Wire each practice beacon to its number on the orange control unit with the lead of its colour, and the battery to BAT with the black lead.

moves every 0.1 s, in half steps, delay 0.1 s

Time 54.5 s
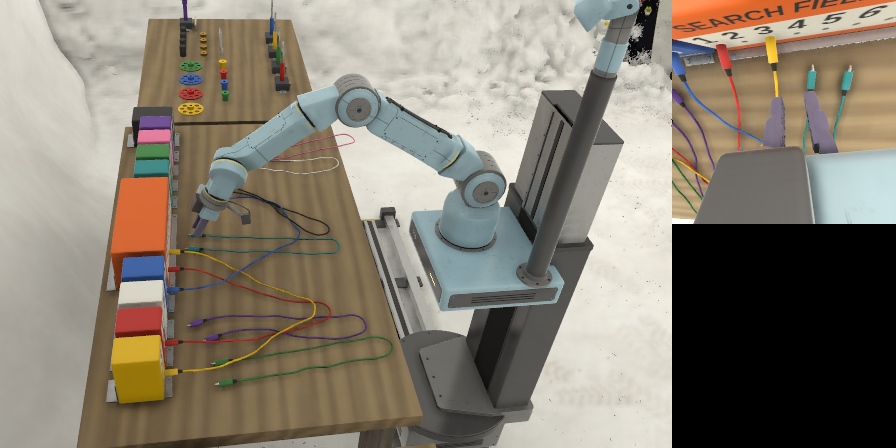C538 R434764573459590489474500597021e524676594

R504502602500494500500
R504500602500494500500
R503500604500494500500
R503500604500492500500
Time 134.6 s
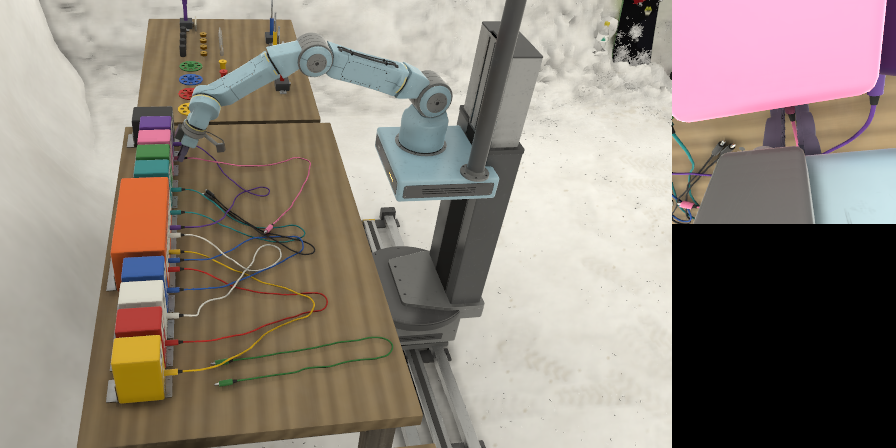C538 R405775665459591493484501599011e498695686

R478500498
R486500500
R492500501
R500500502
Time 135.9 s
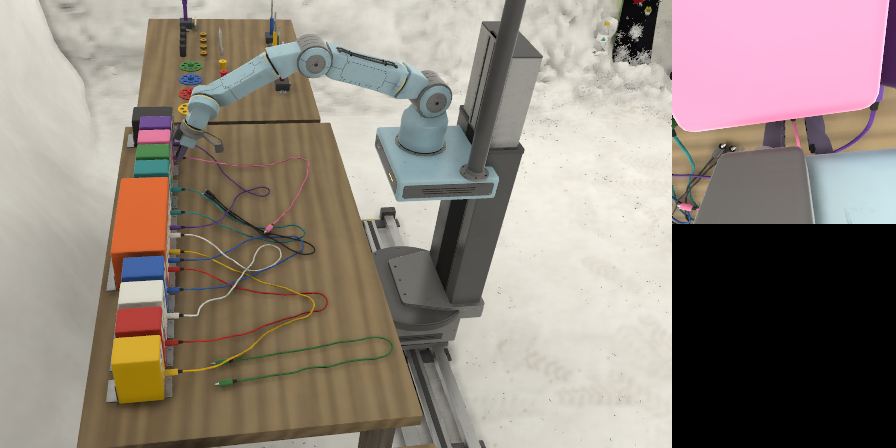C538 R404775665458590492483501599018e498696686

R518464501
R538448504500494500503
R557448509500486500503
R570464516500476500500
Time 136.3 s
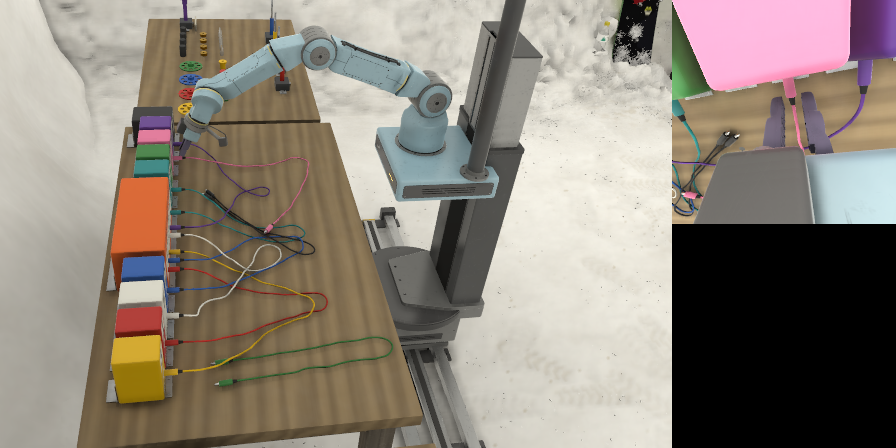C538 R408769665458590492482501598018e501688687

R578486517500466500500
R578502517500464500500
R582502517500462500500
R582500517500462500500
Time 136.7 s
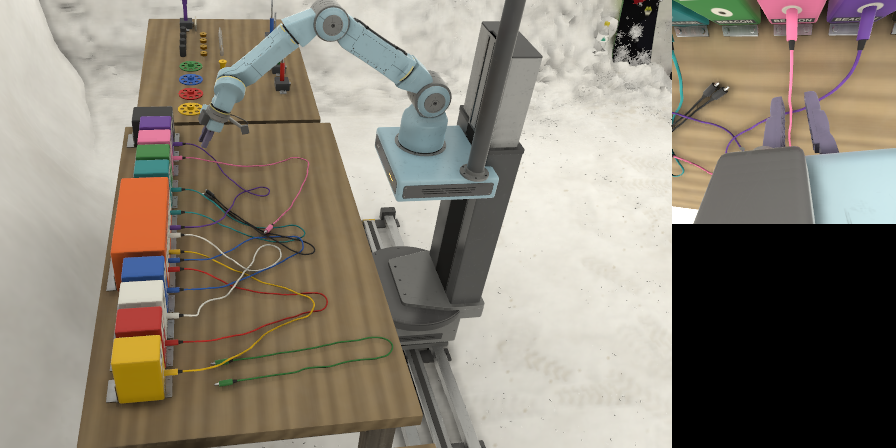C538 R427764670461590481457500590021e510669702

R580500517500464498500
R582500517500464498500
R582500517500462500500
R580502519500462500500
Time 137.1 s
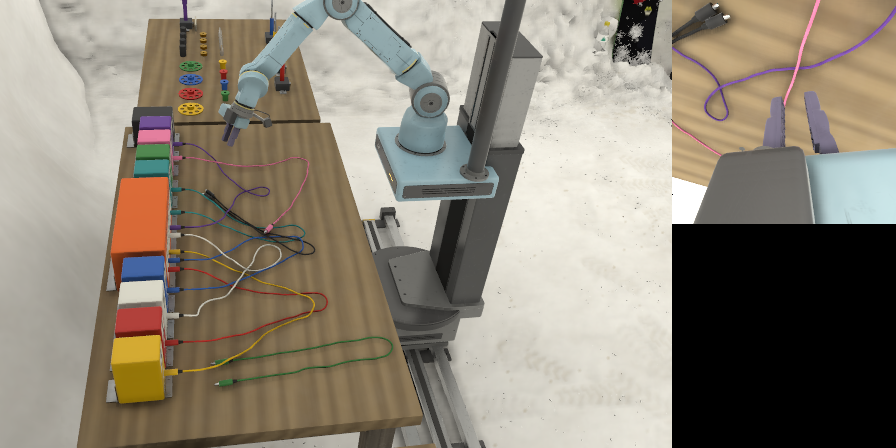C538 R445764673468590472434500575021e516661716

R578502519500464498500
R580502519500464498500
R578502519500466500500
R560500516500472500500
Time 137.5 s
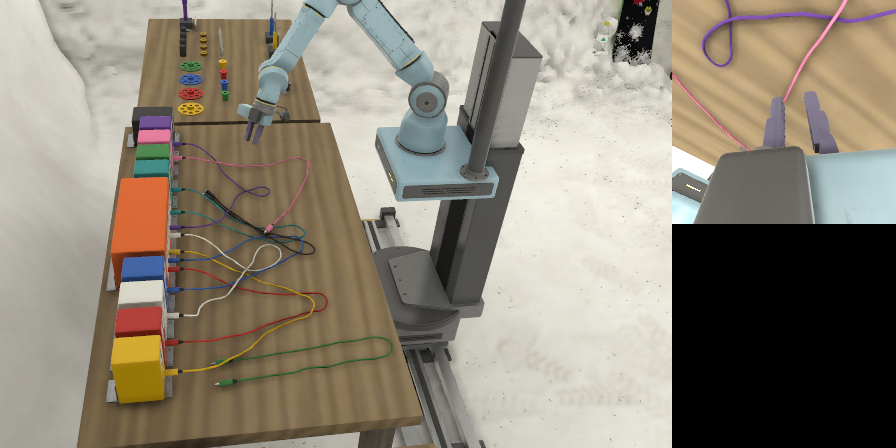C538 R460764677476590465417500556021e520659726

R539500510500482498500
R519502505500492498500
hold
hold
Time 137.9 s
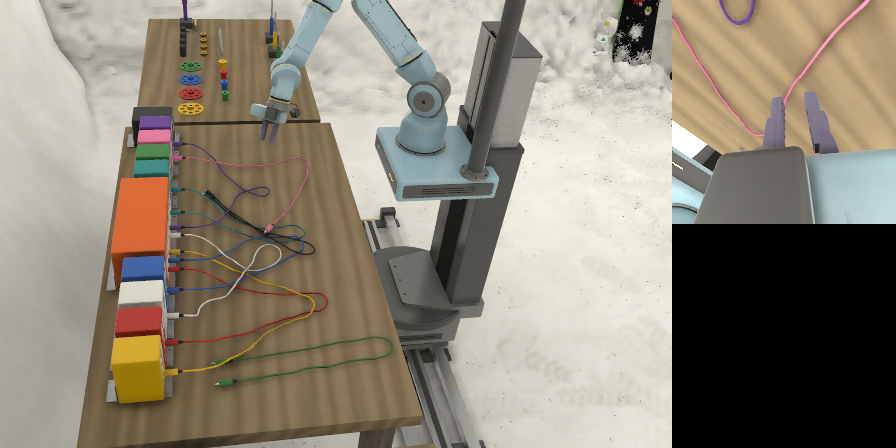C538 R470764679481591462410500543021e523657733

R500500500
B500501500
B500506500
B500516500
B500529500
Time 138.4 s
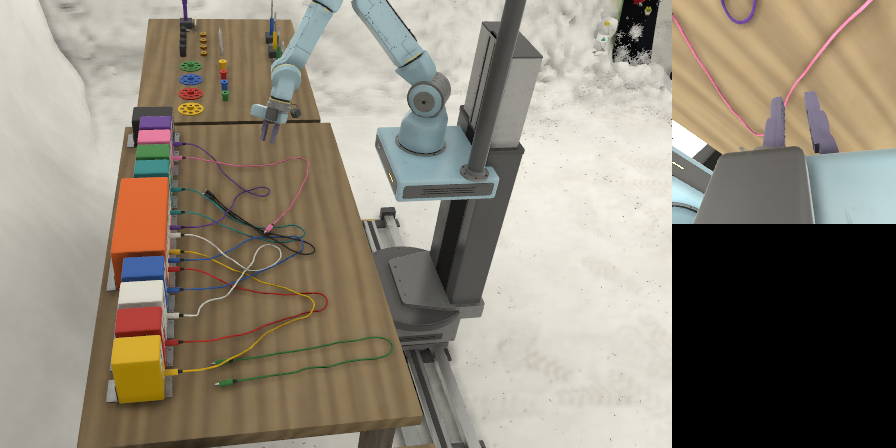C538 R470764679481591462410500544021e523657732

B500540500
B500549500
B500555500
B500559500
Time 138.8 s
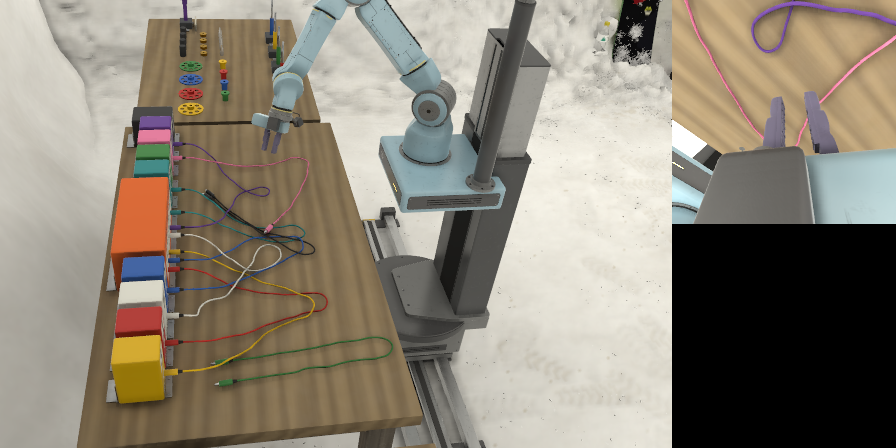C538 R473764663481591462410500544021e526657716

B500562500
B500562499
B500560499
B500556500
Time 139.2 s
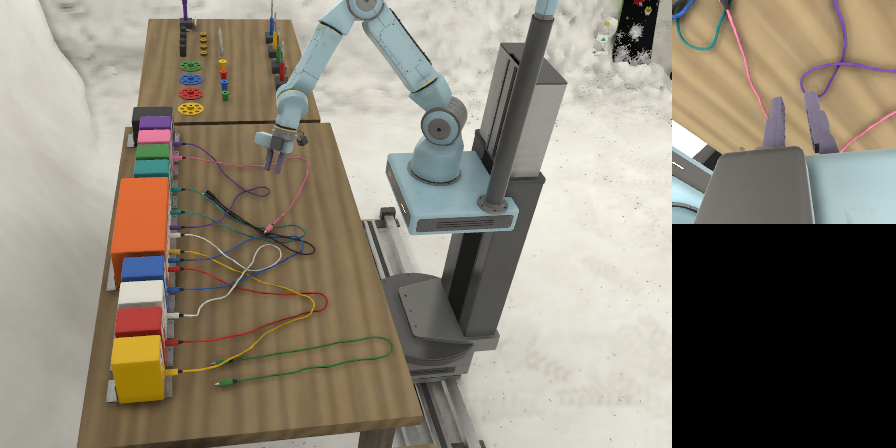C538 R478764633481591462410500544021e531657683

B500548500
B500541500
B500530500
B500520500
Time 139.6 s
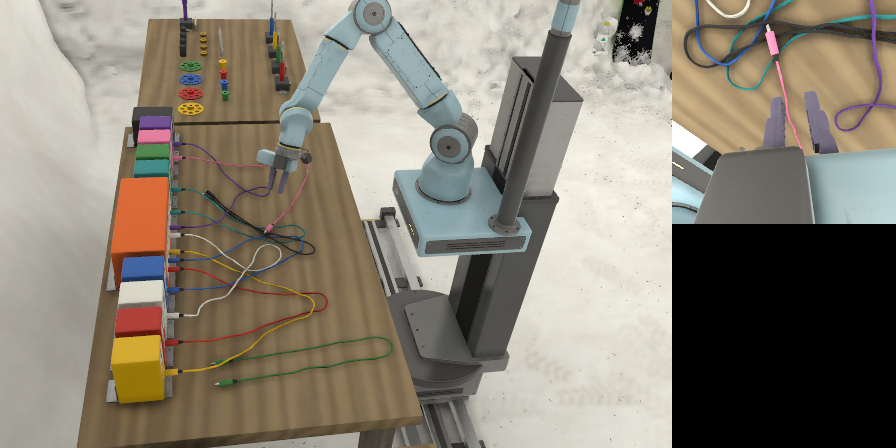C538 R481764613481591462410500544021e535657665

B500509500
hold
hold
hold
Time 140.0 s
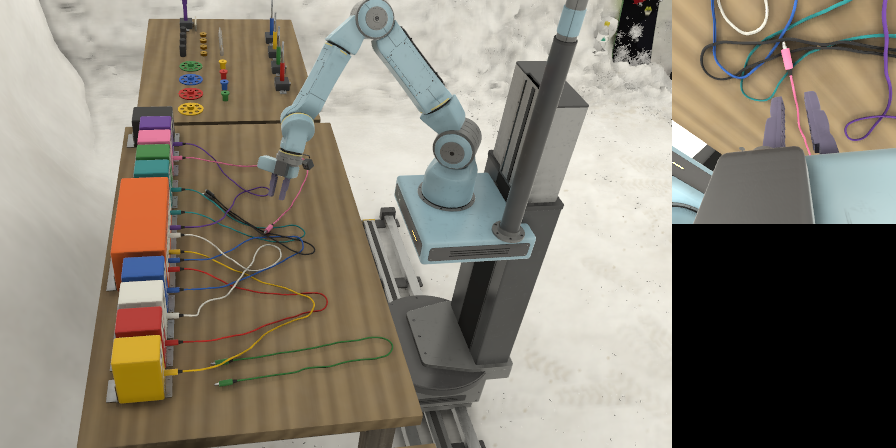C538 R482764609481591462410500544021e535657663

hold
hold
R497516491498500502500
R493534481496500501500
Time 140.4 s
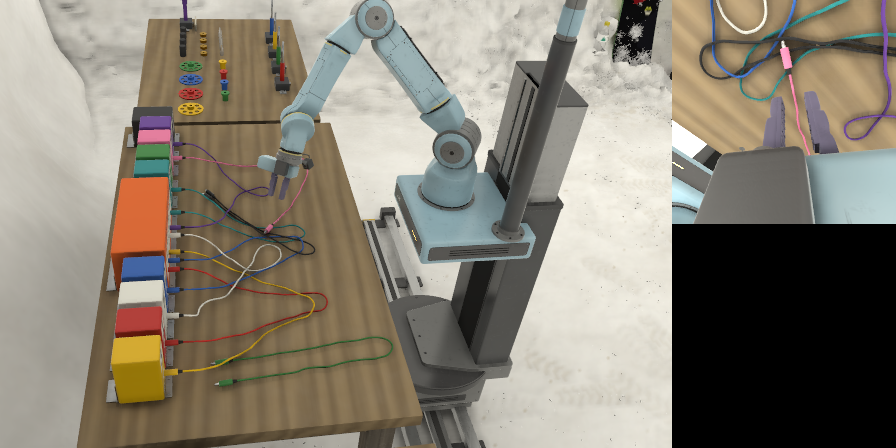C538 R482765609481590461410500544021e534658663

R487558469491500503500
R484570463489500504500
R487564466491500505500
R490550474493500503500
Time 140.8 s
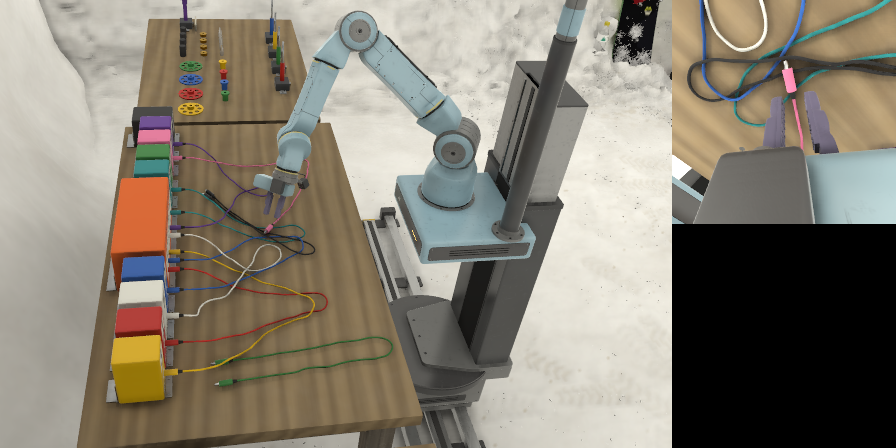C538 R479779602479587456410501544021e523669661

R494530485
R495518493
R499508496
hold
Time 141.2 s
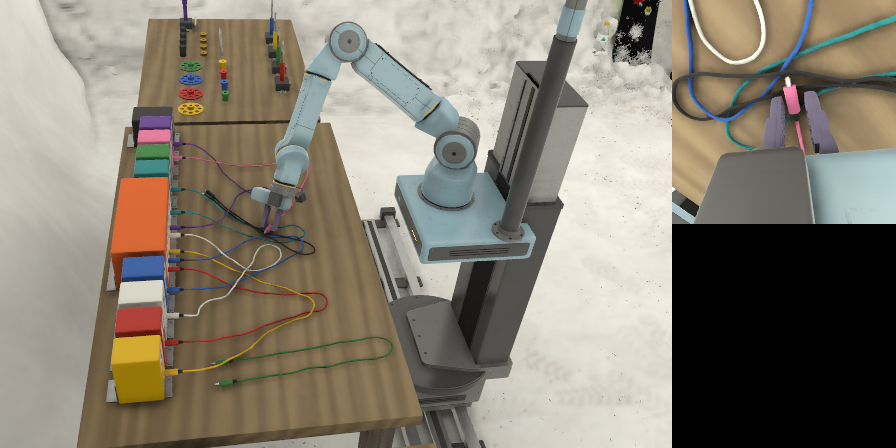C538 R478783599479586454410501543021e520673660

hold
hold
R500502500500500500479
hold
hold
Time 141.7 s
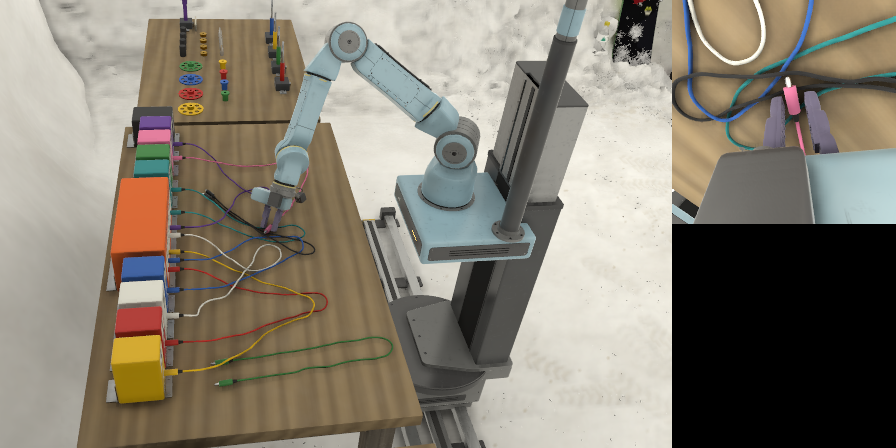C538 R478783599478586454410500544019e520673660

hold
hold
hold
hold
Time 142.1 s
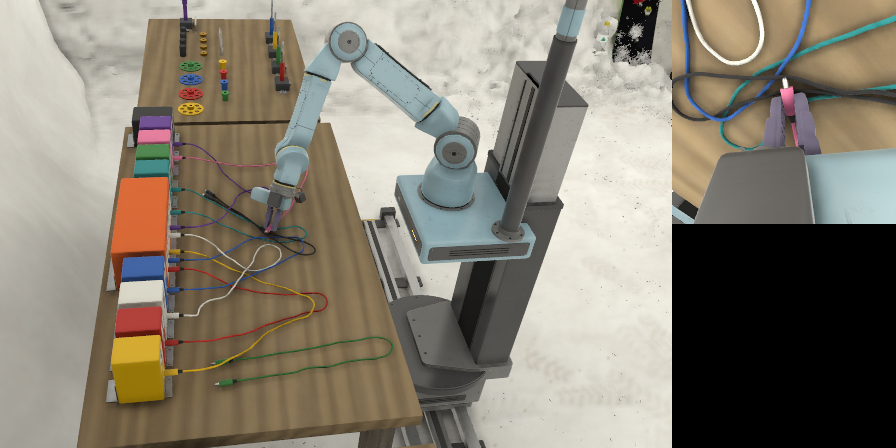C538 R478783599478586454410500544011e520673660

hold
R502484498
R502462498
R498436500
R492420499500504500500
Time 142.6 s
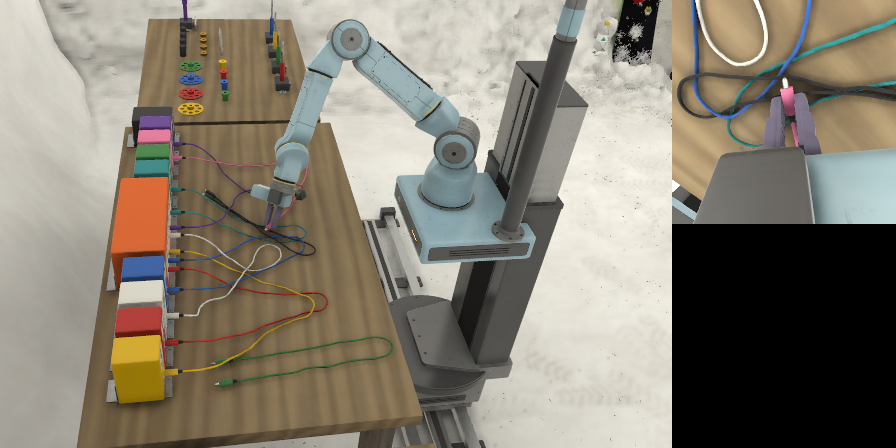C538 R478779599478586454410500544011e522671660

R472424497500514500500
R453438492500524498500
R439466490503530496500
R433486489502534498500
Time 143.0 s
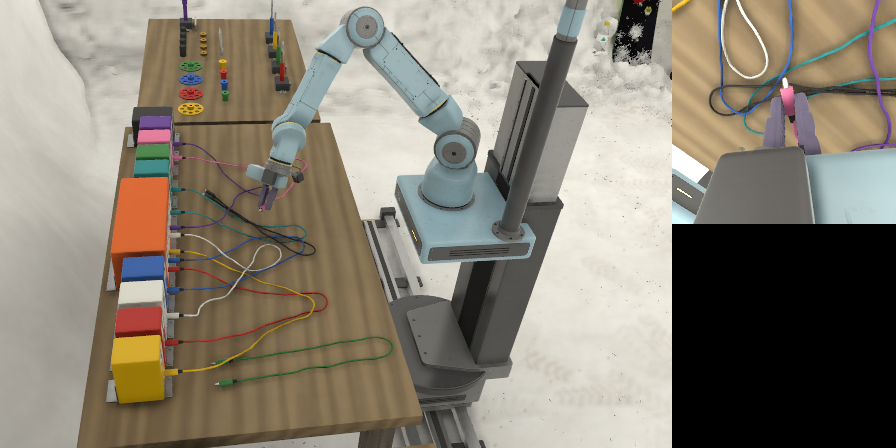C538 R472764599474587457415501552011e529662658

R431498491502534498500
R430500493502534498500
R431500491502536498500
R433500491502536498500
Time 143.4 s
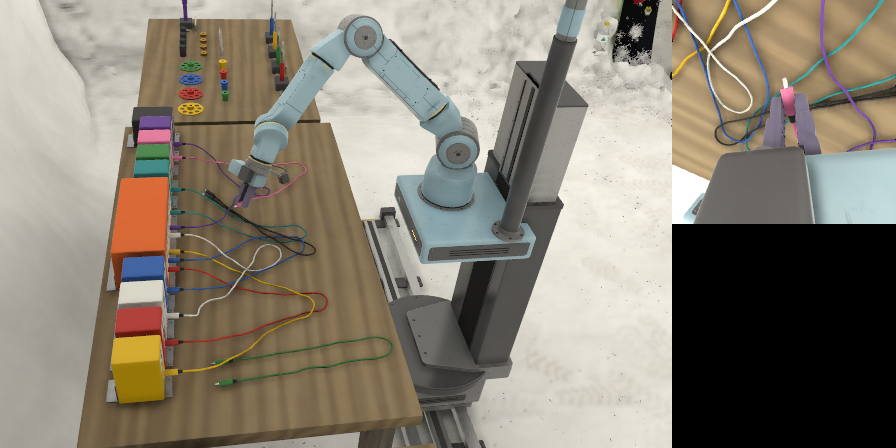C538 R455762596465588467433502575011e526663640

R435500491503534496500
R432500493503534496500
R432502493502536498500
R432500493502536498500
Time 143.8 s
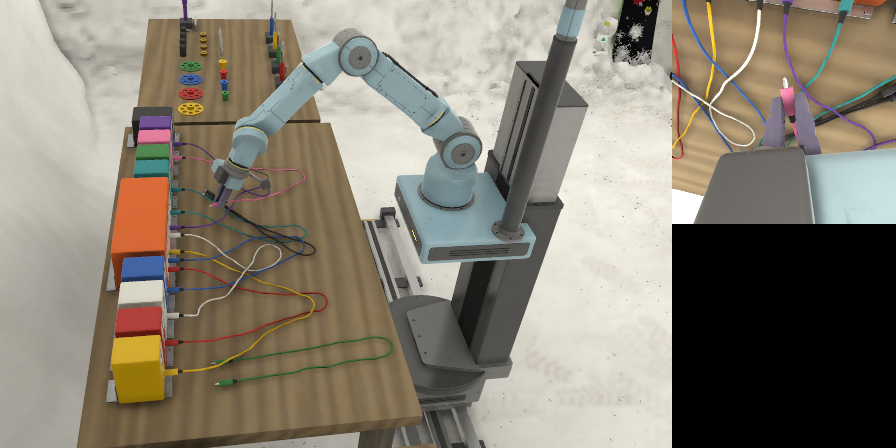C538 R440763595461589479456502590011e522670626

R435500491502534498500
R438500492502532498500
R452500494502524498500
R468500497500516498500
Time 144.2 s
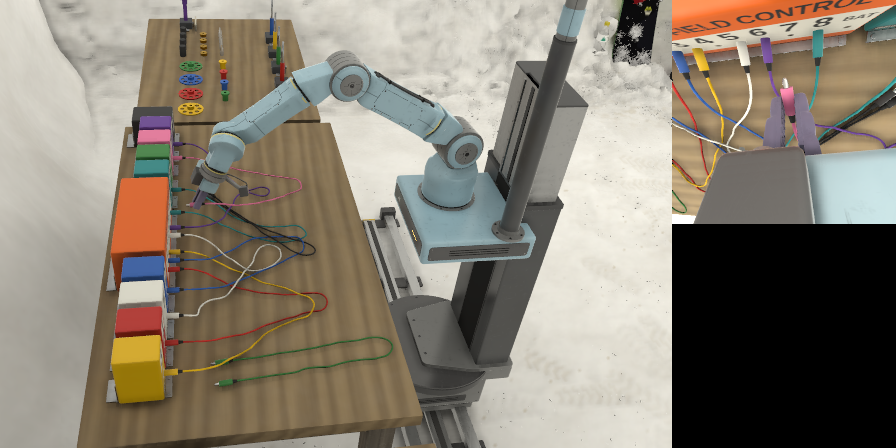C538 R426762593458590490479501598011e518680615

R484500499500508500500
hold
hold
hold
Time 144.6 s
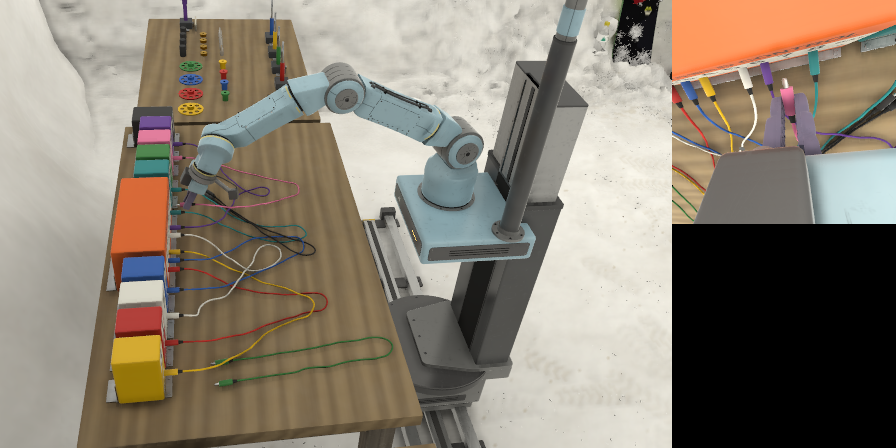C538 R423763592458591493484501599011e517683614

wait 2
R502500502
hold
R500500502
hold
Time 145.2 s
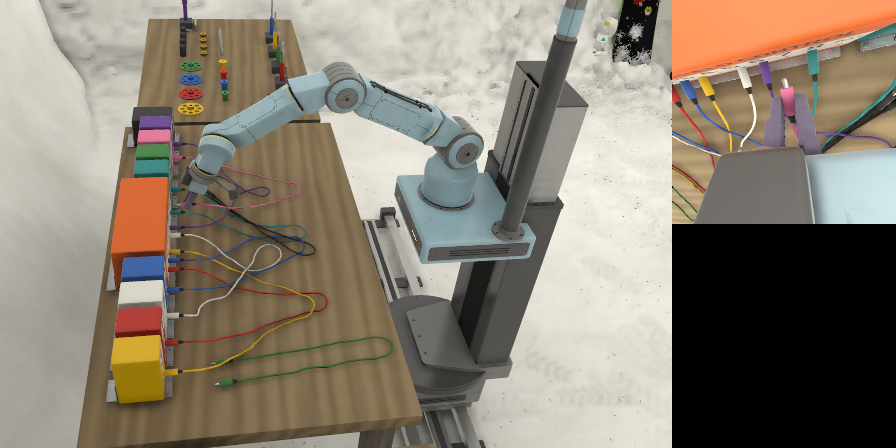C538 R423763593458590493484501599011e517682614

hold
R500500500500502500500
R500508500
R498522500500500500500
R496538501
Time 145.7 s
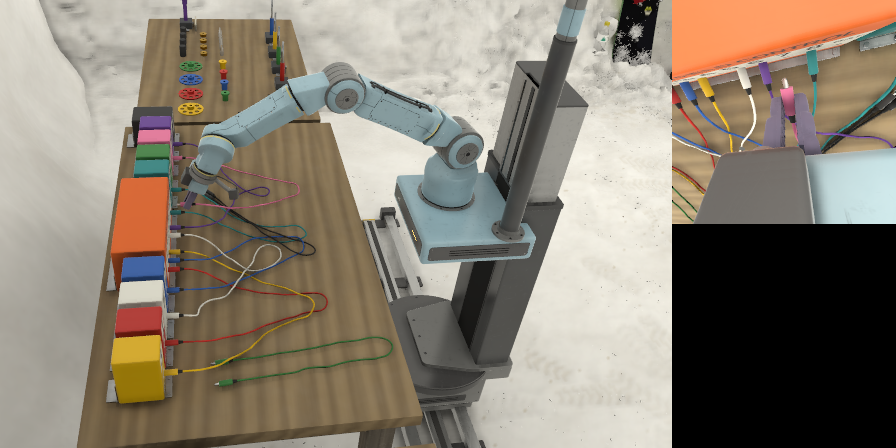C538 R423764593458590493485501599011e517684614

R494552501
R490550500
R480536499
R478518498
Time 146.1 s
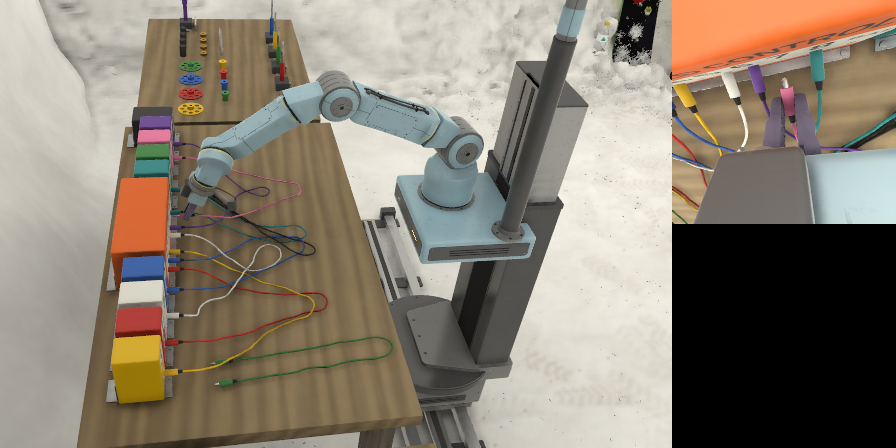C538 R421774593458591493485501599011e513691613

R478508498
R480500499
R482500497
R480500497
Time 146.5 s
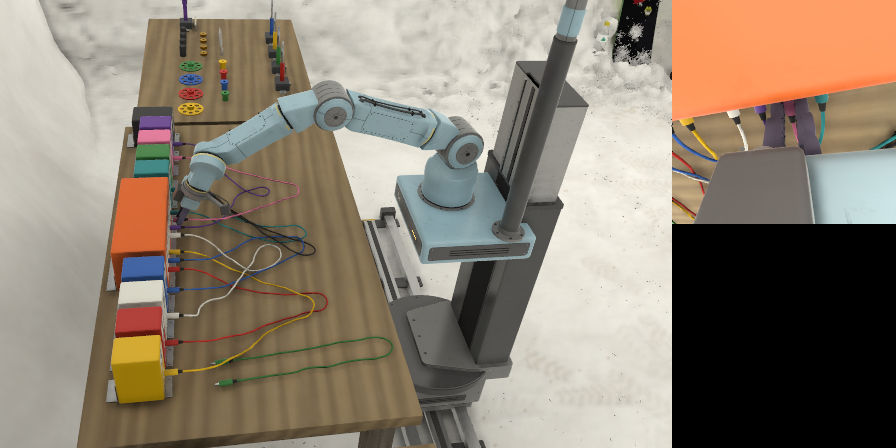C538 R417775592458591493485501599011e511696613

R476502496
R476502496
hold
R486502498
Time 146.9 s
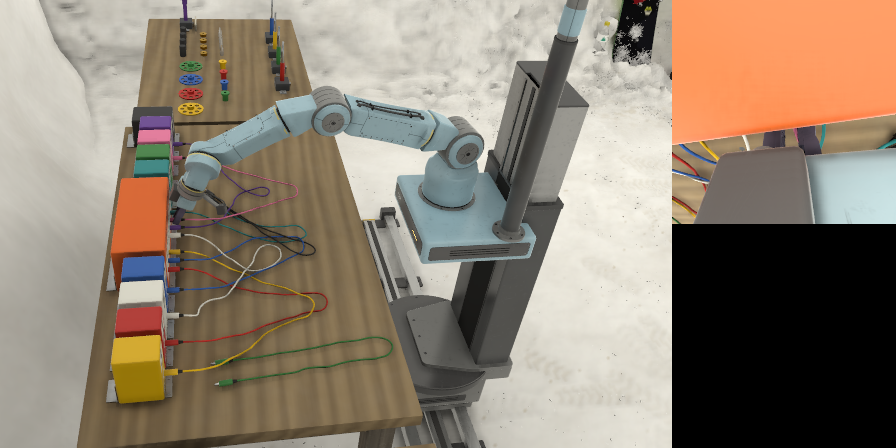C538 R416775592460591493485501599011e510699613

R496502499
R500502500
hold
hold
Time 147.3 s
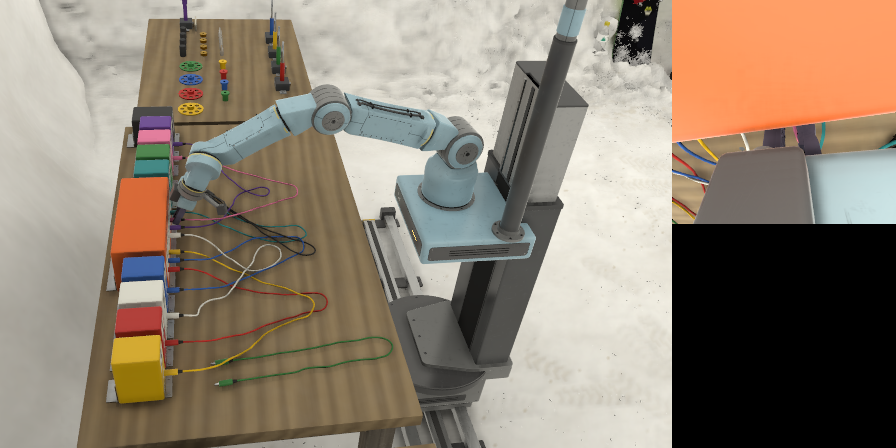C538 R416775592458591493485501599011e510697613

R500500500500500500510
R500500500500500500507
hold
hold
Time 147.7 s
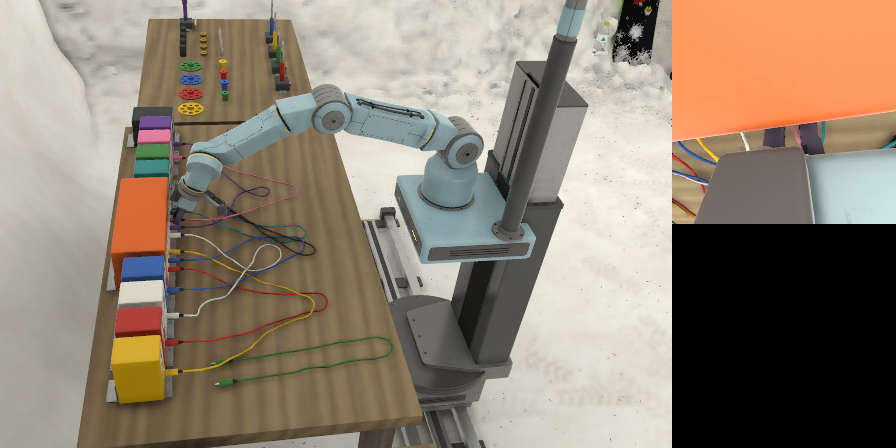C538 R416775592458591493485501599017e510697613

R502498502
R506486501
R514468500
R525450506500506500503
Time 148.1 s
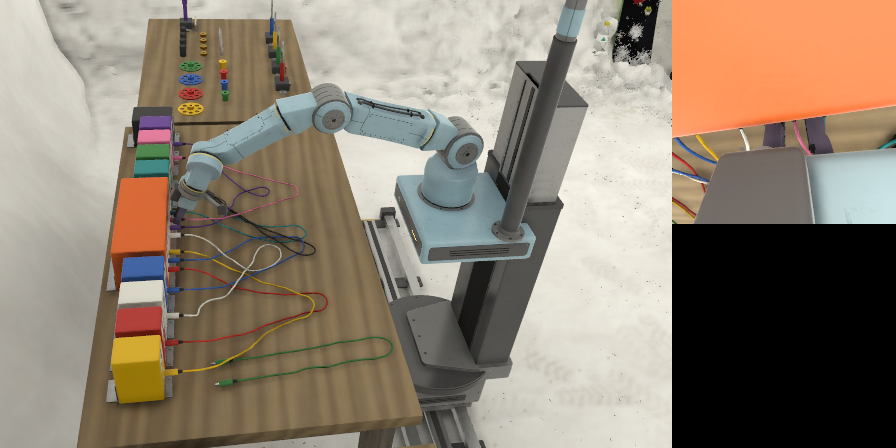C538 R417773592458590493485501599018e512693613

R532444517500512500500
R527462531500522500500
R520486538500530500500
R518502539500534498500
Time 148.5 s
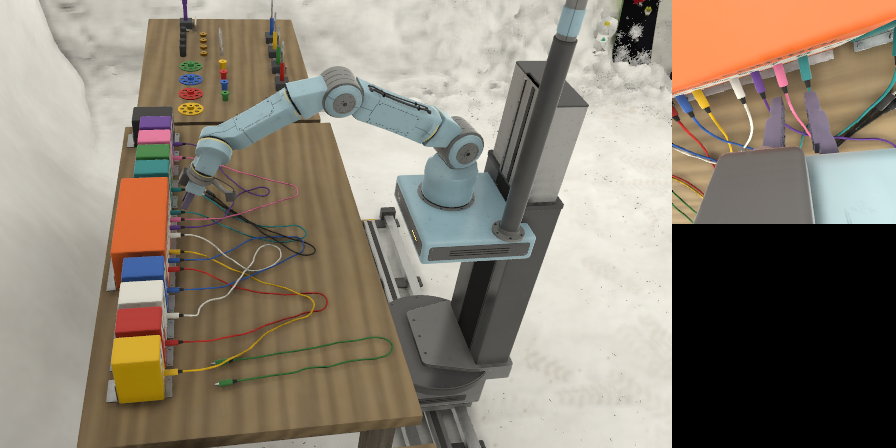C538 R422764597457590498497501600021e518683612

R518500541500534498500
R516498541500534500500
R516502541500534500500
R518502541500534500500
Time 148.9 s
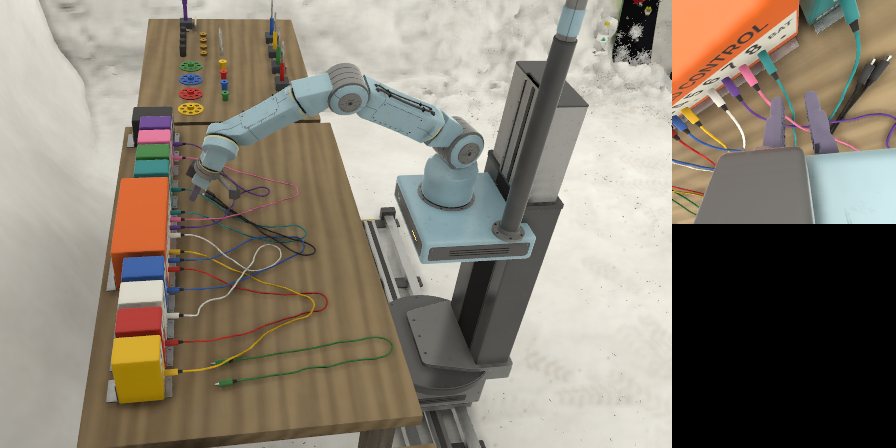C538 R426764606459591509524501597021e521681609

R518500541502534500500
R518500541502534498500
R518500539500534498500
R518500541500534500500
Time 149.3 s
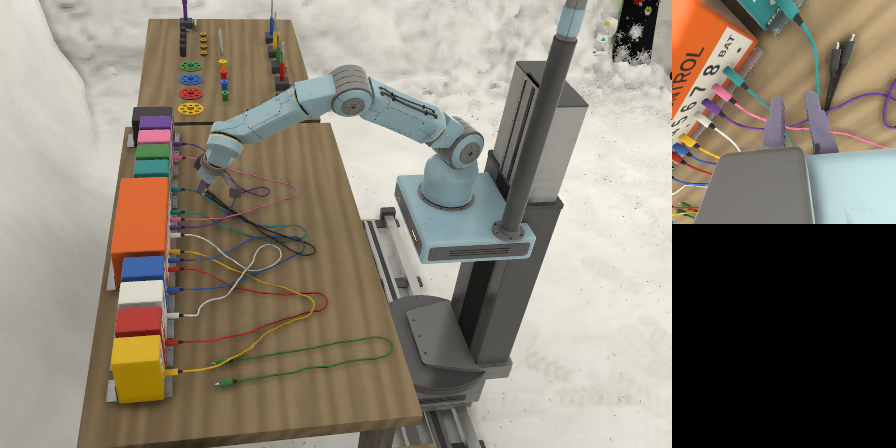C538 R430764615463591520548500588021e522680605

R518500541500534500500
R518502539500534500500
R518502537500530500500
R513500531500524498500
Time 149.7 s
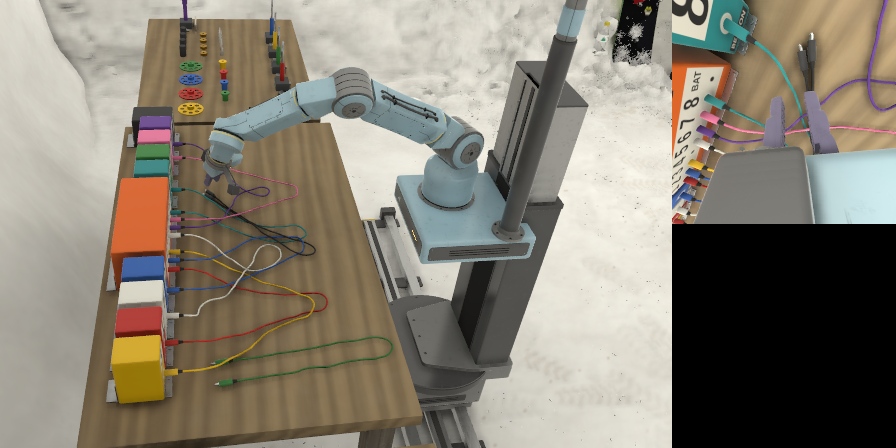C538 R434764624469591529569501573021e523681603

R509500520500516498500
R505502509500508500500
R502500502
hold
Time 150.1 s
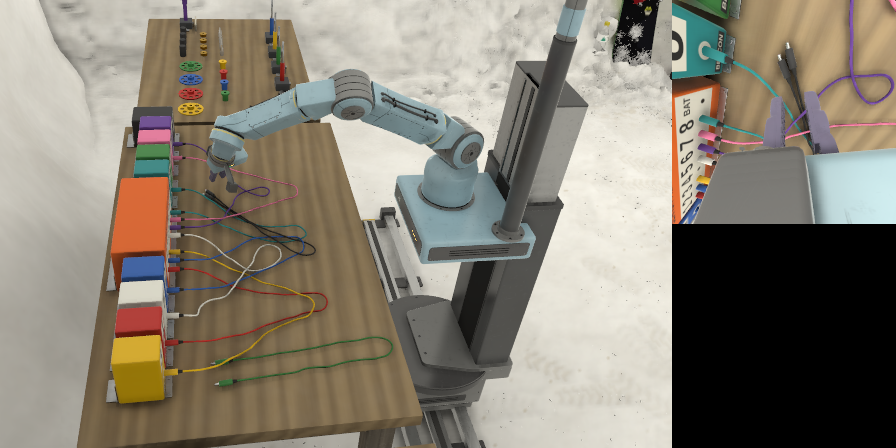C538 R436764628472591532576501565021e523681603

hold
R488506512500498500495
R475512530500496500500
R461522550500496500500
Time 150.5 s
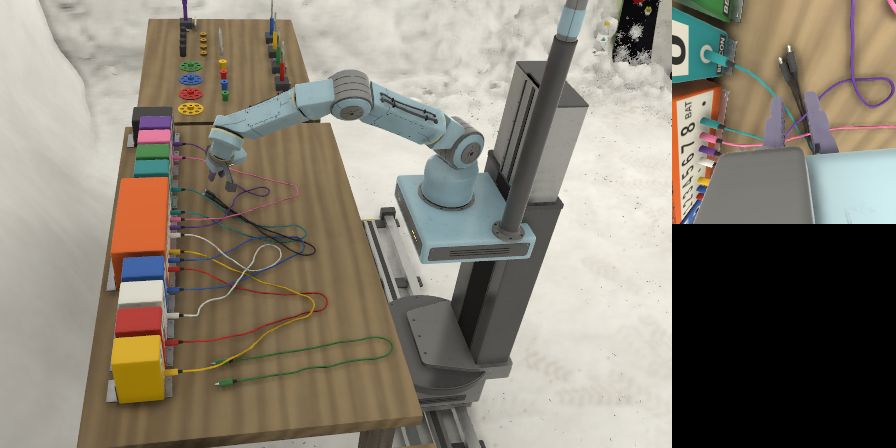C538 R433766631472591531575500566016e521683605

R454532559502494500500
R459554550502494500500
R472568534500496500500
R487564516
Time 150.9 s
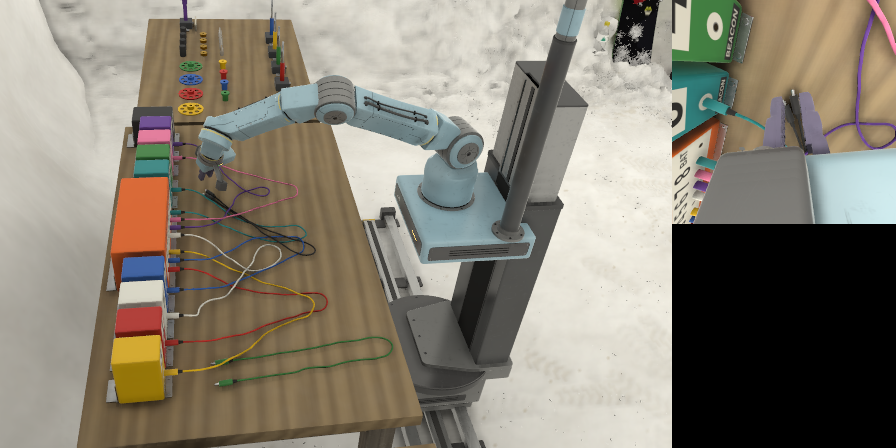C538 R425776641471591531572500569016e512693614

R497552506
R505530495
R512516488
R517506483
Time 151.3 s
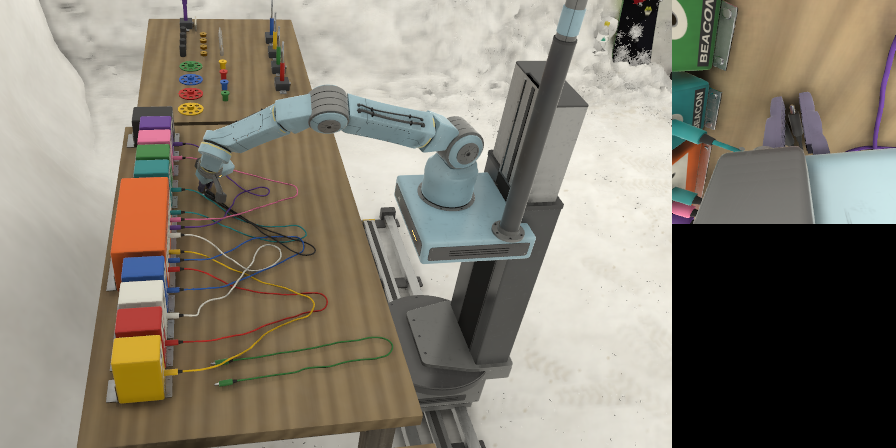C538 R425784641471591531572500569016e511697613

R520502479
R520500479
R517500483
R512500488
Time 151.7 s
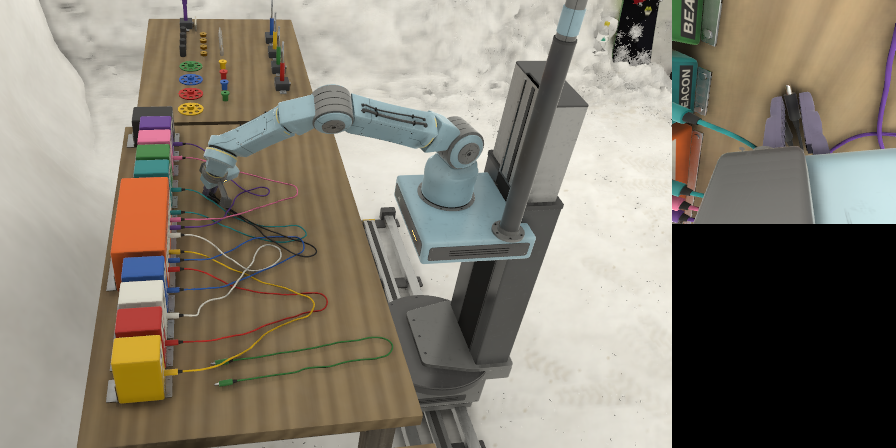C538 R430784637471591531572500569016e513694609

hold
hold
R500500502500500500484
hold
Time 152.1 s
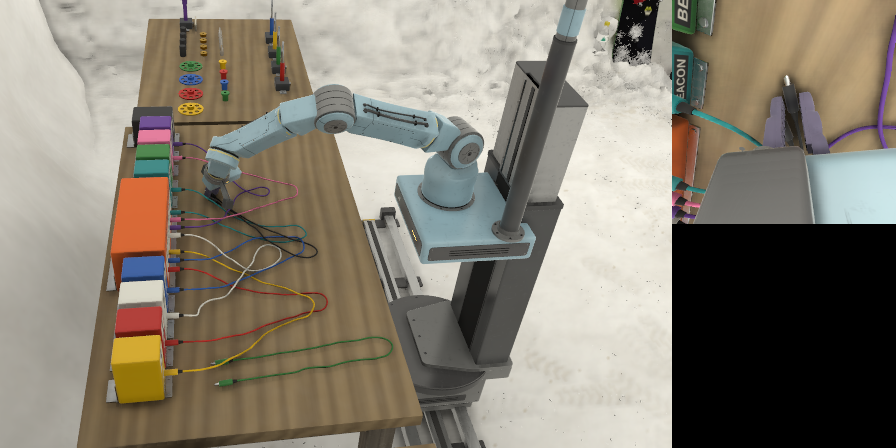C538 R430784636471591531572500569016e513694608

hold
hold
hold
hold
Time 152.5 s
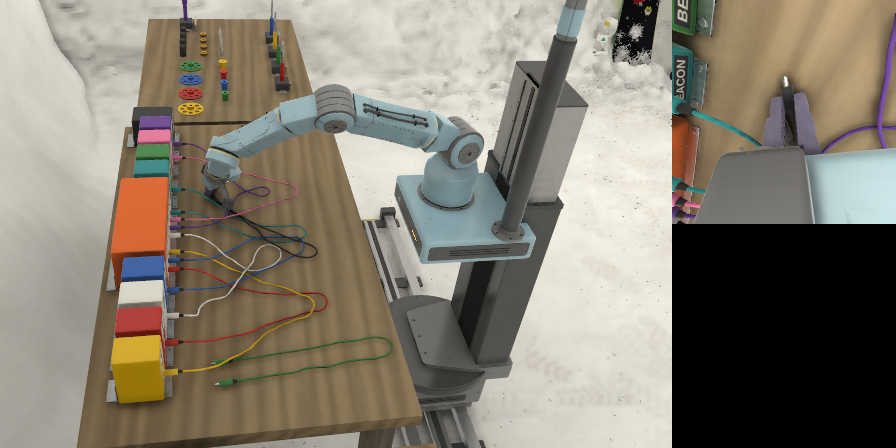C538 R430784636471591531572500569010e513694608

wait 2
R500484500
R498462500
R500434500
R498418500500496500500
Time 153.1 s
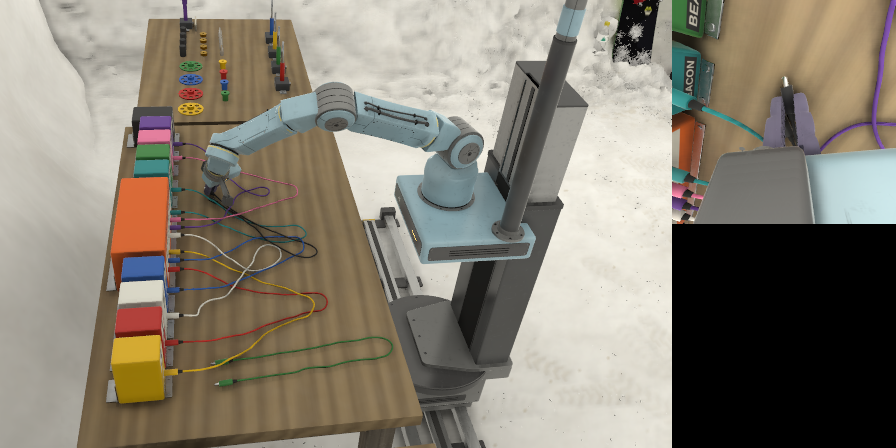C538 R430781636470590531572500569010e514692609

R494420499500486500500
R488432498500478500500
R484460499500470500500
R482484499500466500500
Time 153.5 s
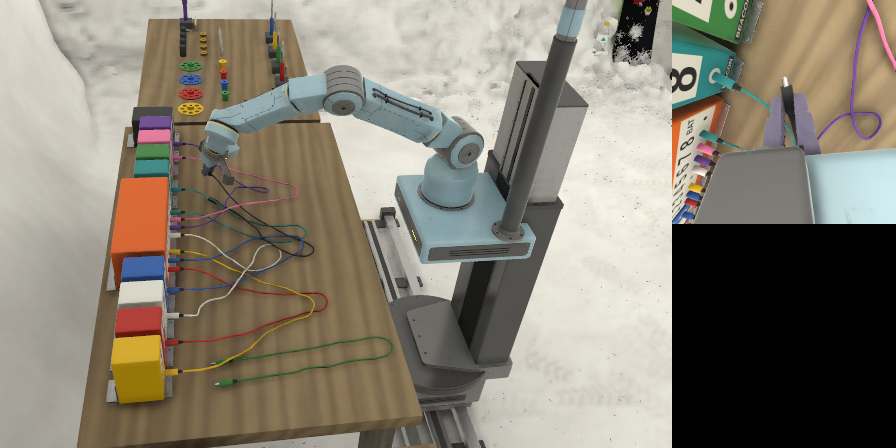C538 R428763636467590527563500577010e519681614

R482498501500466500500
R484500499500464500500
R484500497500464500500
R482500499500466500500
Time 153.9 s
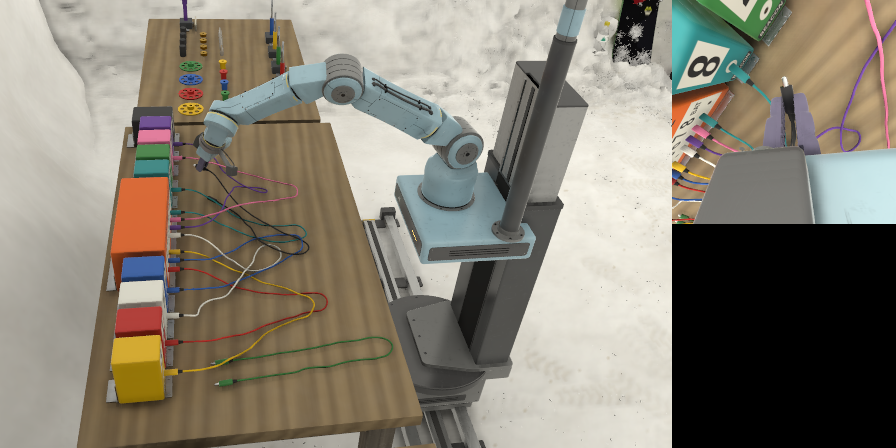C538 R424762636461591518540500592010e517679622

R482500499500466500500
R484500499500464500500
R486500500500464500500
R484500499500466500500
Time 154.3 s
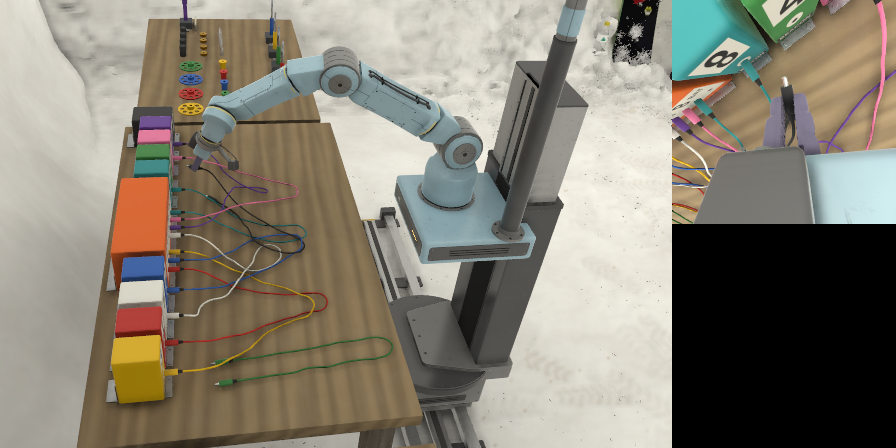C538 R421762636458591507515499599010e515679632

R484500499500466500500
R486500498500468500500
R490500500498474500500
R492498499498482500500
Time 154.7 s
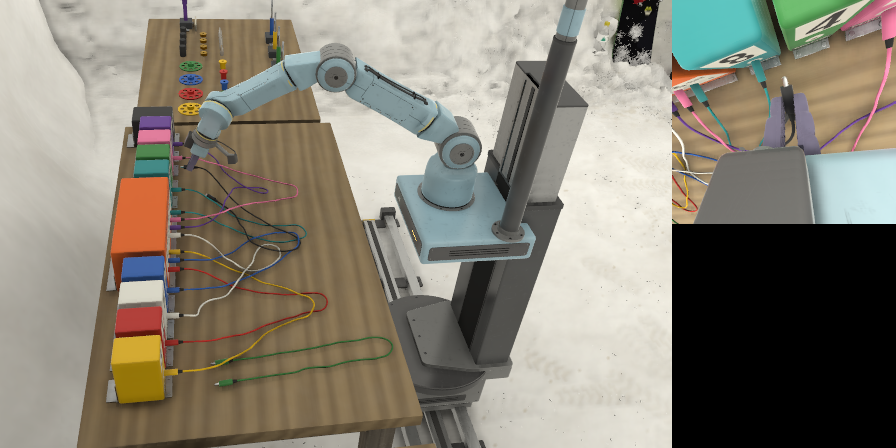C538 R418762635458591496490499599010e513681640

R496500499500492500500
hold
hold
hold
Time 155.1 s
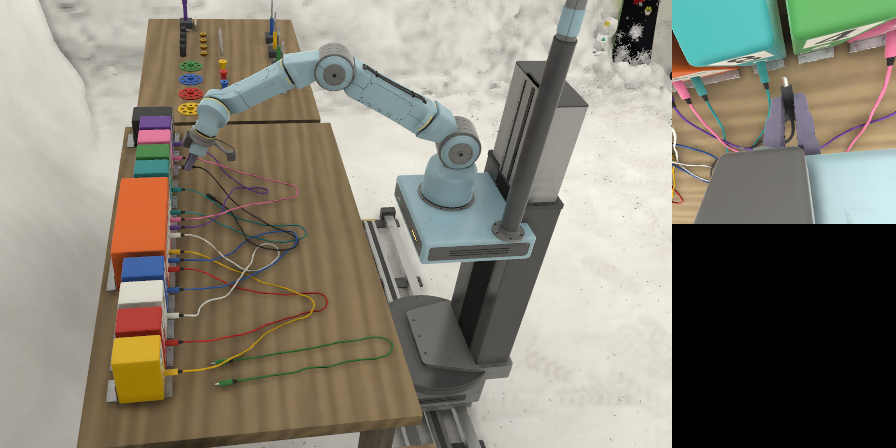C538 R417762635458591494484500599010e513682641

B500497500
B500489500
B500478500
B500467500
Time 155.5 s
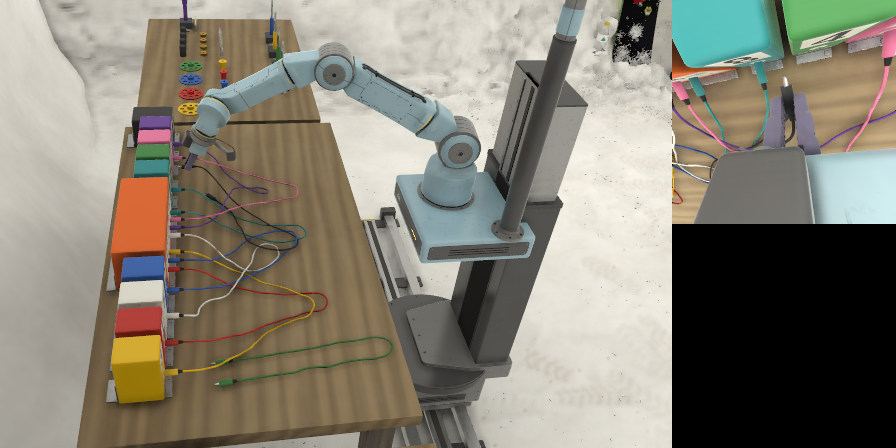C538 R416762638458591494484499599010e512682645

B500457500
B500450500
B500444500
B500439500
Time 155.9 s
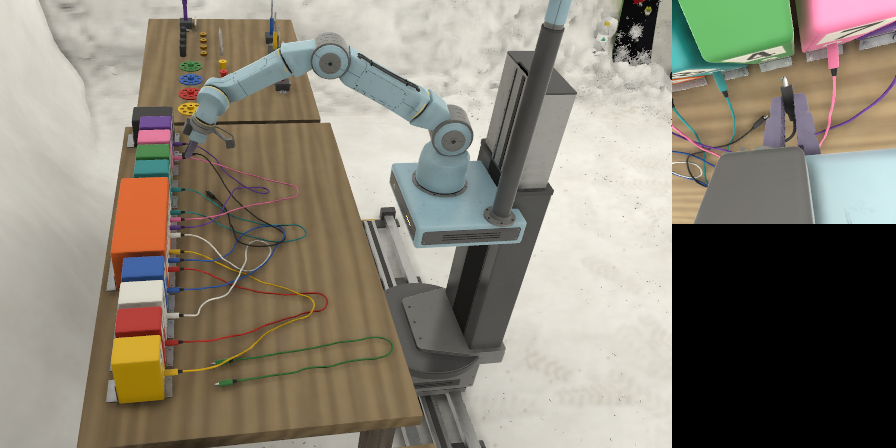C538 R413762657458591494484499599010e508682667

B500438501
B500437501
B501440500
B501444500
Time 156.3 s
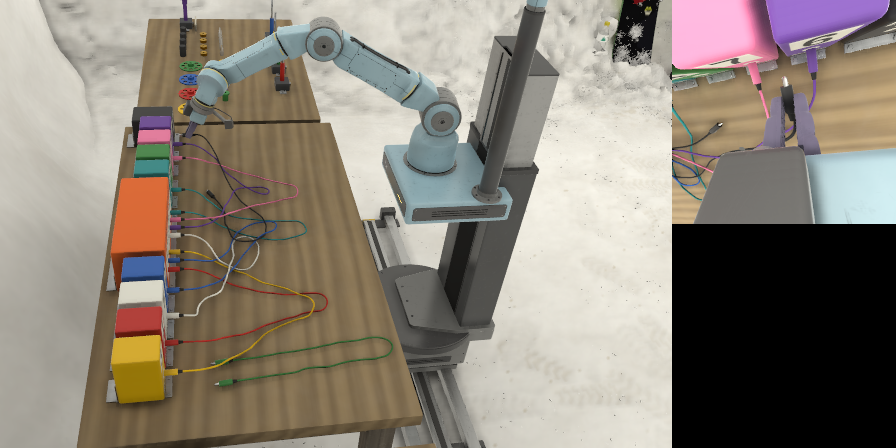C538 R408762684458591494484500599010e503682694

B499450500
B499457500
B501467500
B501478500
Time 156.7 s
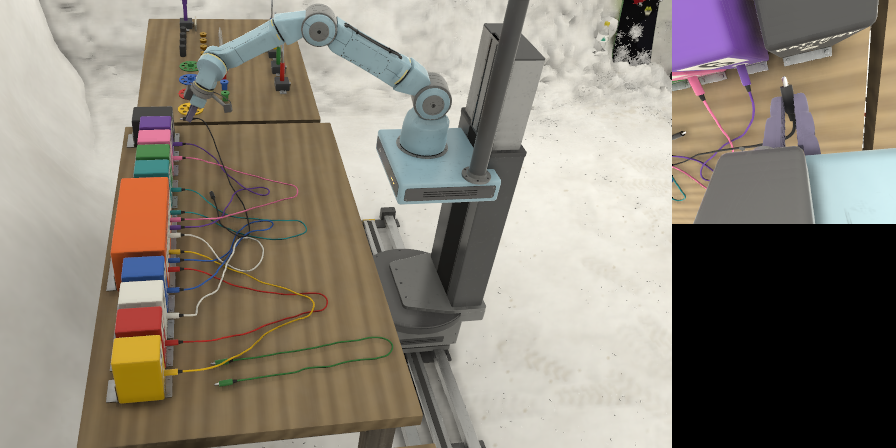C538 R405762705458591494484500599010e500682713

B500490500
hold
hold
hold
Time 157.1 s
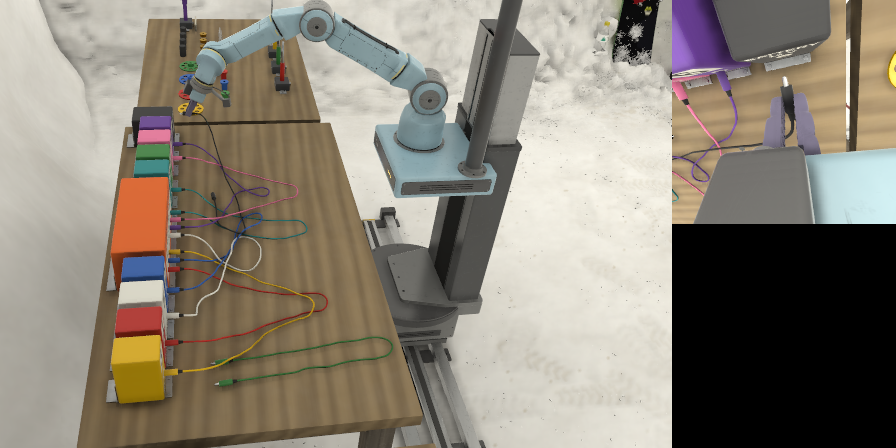C538 R404762709458591494484500599010e500682715

hold
hold
R500502500
R498514500
R498532502
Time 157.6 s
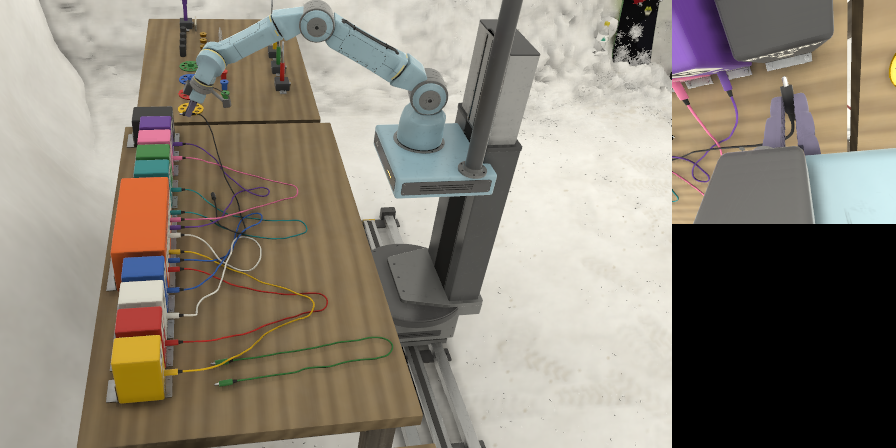C538 R404762709458591494484500599010e500682715

R496548501
R493552503498500500500
R486542500
R478526498
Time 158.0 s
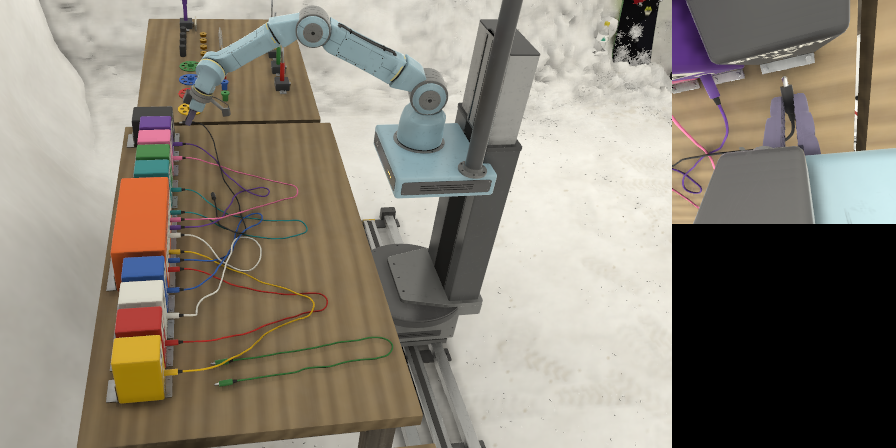C538 R402773710459591493484500599010e496689716

R476510496
R480504497
R482500497
R480500499
